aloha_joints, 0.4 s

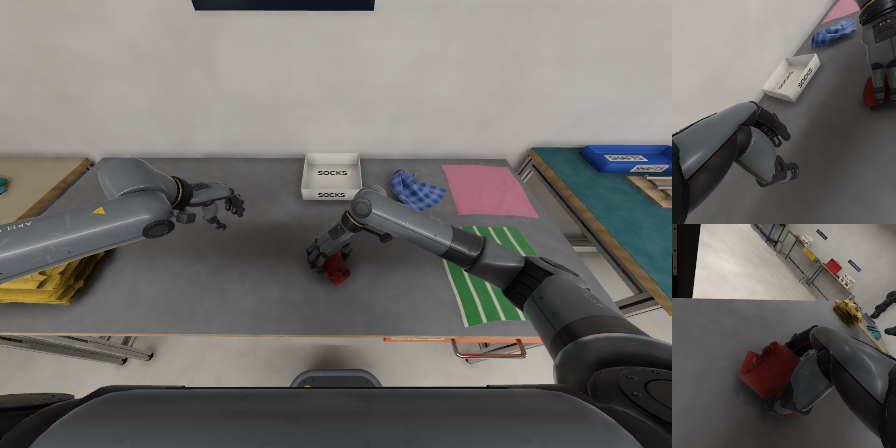R joints 40 37 -53 104 88 -72 -58, 438 12 827, -4 6 -100, -43 90 7, 68, tips 17 6 124, 27 88 125, 6 93 125, -17 92 121. L joints 9 97 -24 134 67 -40 29, 494 275 959, 1 0 -100, -89 45 -1, 36, tips 17 -21 123, 26 -73 125, 6 -73 125, -15 -73 121. Torso joints 659. Base. Head 0 52. Camera 125 0 1407, 62 0 -79, 0 -100 0
[0.151, 1.694, -0.410, 2.337, 1.162, -0.690, 0.501, 0.38, 0.017, -0.021, 0.123, 0.026, -0.073, 0.125, 0.006, -0.073, 0.125, -0.015, -0.073, 0.121, 0.695, 0.648, -0.927, 1.817, 1.538, -1.251, -1.010, 0.71, 0.017, 0.006, 0.124, 0.027, 0.088, 0.125, 0.006, 0.093, 0.125, -0.017, 0.092, 0.121, 0.659, 0.000, 0.000, 0.000, -0.002, 0.908]

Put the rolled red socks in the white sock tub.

[0.151, 1.693, -0.411, 2.336, 1.163, -0.691, 0.500, 0.38, 0.017, -0.021, 0.123, 0.026, -0.073, 0.125, 0.006, -0.073, 0.125, -0.015, -0.074, 0.121, 0.696, 0.644, -0.940, 1.815, 1.518, -1.246, -1.001, 0.34, 0.017, 0.024, 0.124, 0.026, 0.069, 0.125, 0.006, 0.073, 0.125, -0.015, 0.072, 0.121, 0.659, 0.000, 0.000, 0.000, 0.000, 0.908]
